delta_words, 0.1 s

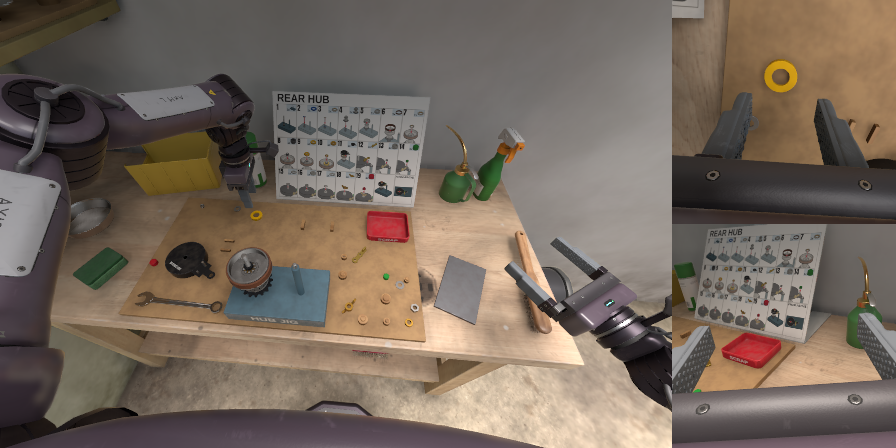R 359 409 256, -44 0 90, 90 0 44, 110. L -235 522 522, 0 100 0, 4 0 -100, 48. Base. Camera 623, 0 78 63, 100 0 0

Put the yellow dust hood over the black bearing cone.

R right 0 tipaway 0 L left 1 down 34 away 2 ccw 1 B500500500
